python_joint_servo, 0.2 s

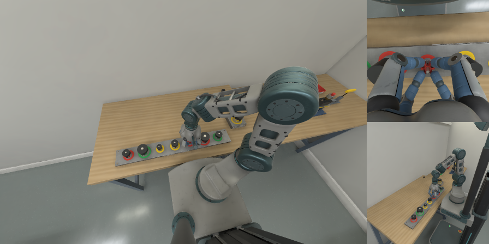R joints 72 -119 5 133 0 42 5, 298 47 44, 0 0 -100, 74 68 0, 25, tips 0 -22 156, 22 0 156, 0 22 156, -22 0 156. Torso joints 576. Base. Head -12 56. Camera 9 148 686, 54 -12 -83, -21 -98 0
arm.servo_j([1.251, -2.084, 0.092, 2.324, 0.000, 0.727, 0.092])
arm.gripper.move(0.025)
arm.move_thumb(0.000, -0.022, 0.156)
arm.move_index(0.022, 0.000, 0.156)
arm.move_middle(0.000, 0.022, 0.156)
arm.move_ring(-0.022, 0.000, 0.156)
torso.move(0.576)
base.move(0.000, 0.000, 0.000)
head.move(-0.215, 0.979)

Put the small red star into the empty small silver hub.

arm.servo_j([1.249, -2.083, 0.102, 2.330, 0.000, 0.709, 0.092])
arm.gripper.move(0.010)
arm.move_thumb(0.000, -0.018, 0.154)
arm.move_index(0.014, 0.000, 0.153)
arm.move_middle(0.000, 0.015, 0.153)
arm.move_ring(-0.014, 0.000, 0.152)
head.move(-0.212, 0.976)
